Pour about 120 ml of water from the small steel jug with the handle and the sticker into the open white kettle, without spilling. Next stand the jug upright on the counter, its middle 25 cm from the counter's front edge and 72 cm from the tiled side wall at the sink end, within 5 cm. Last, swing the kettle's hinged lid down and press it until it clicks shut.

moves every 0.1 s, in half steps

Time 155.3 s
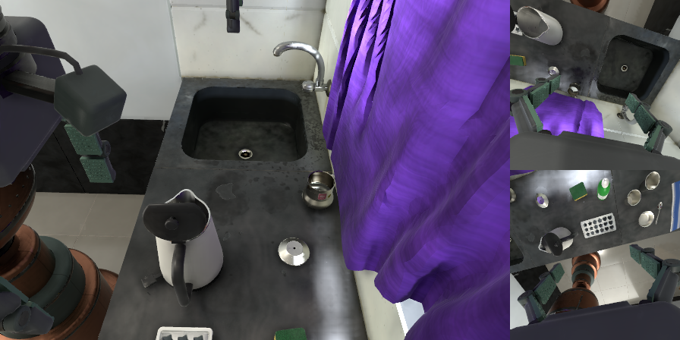C546 R460565289500600500499500400138e387526252 L490569432500600500501500600138e405518453

L500500500500500500479
L503504499499508497500
L508512497501518492500
L515526495501538486500
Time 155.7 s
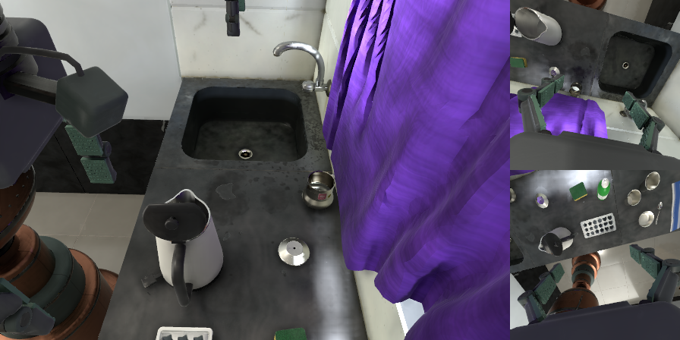C546 R461565289500600500499500400138e387526252 L491570432503600500508500600123e404519454

R497498501 L521540491500556478500
L528550490500570472500e482508562
L533556487501576470500e478514565
L534558486502580468500e484522562
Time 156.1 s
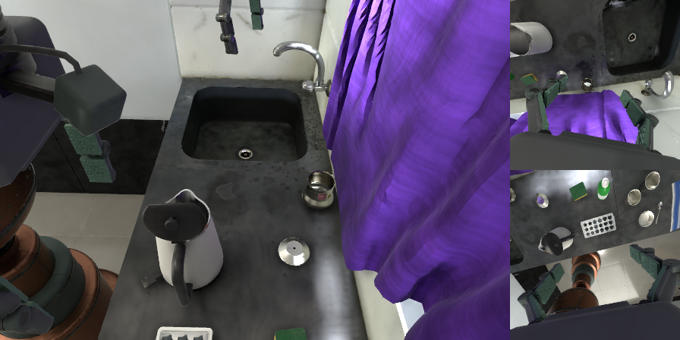C546 R460565289500600500499500400138e387526251 L496579430518598497548494587117e402520464

L534560486504580467500e487530564
L534560486510580465500e490532558
L534558486512580464500e488534556
L534558486516578461500e490536552
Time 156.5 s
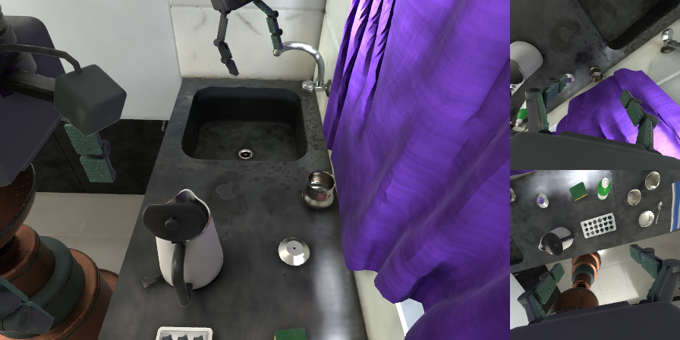C546 R460565289500600500499500400138e387526251 L503590427535593489582475552117e400526474

L534558486518576460500e491538548
L534558486523574460500e494540543
L534558486525572458500e496540537
L535558488528570457500e498540532
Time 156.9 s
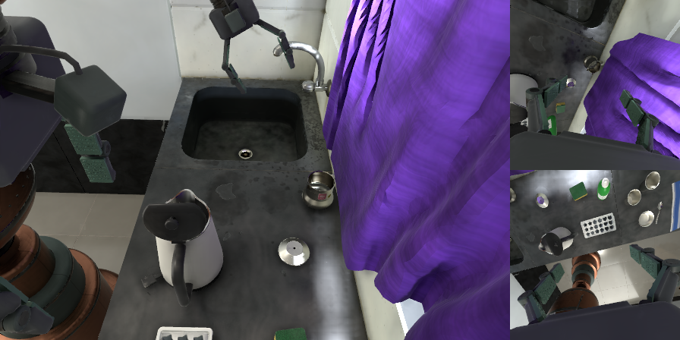C546 R460565289500600500499500400138e387526251 L509601425551584482586449506117e399533481

L534560486531568454500
L533560487534564453500
L534560486536562452500
L533558487541560452500
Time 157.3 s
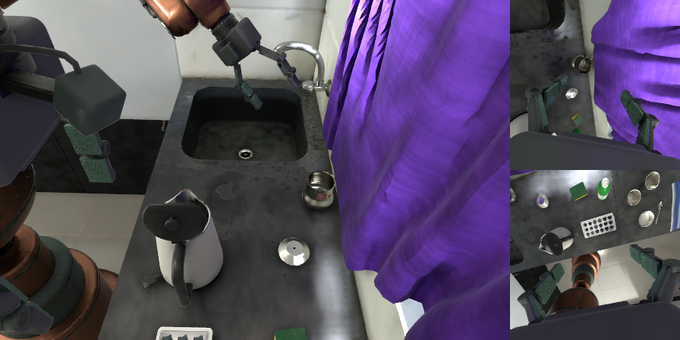C546 R460565289500600500499500400138e387526252 L515611422565572476562432462117e400540486

L534558486543558451500
L534560486546554450500
L534560486547552448500
L535560488549548447500
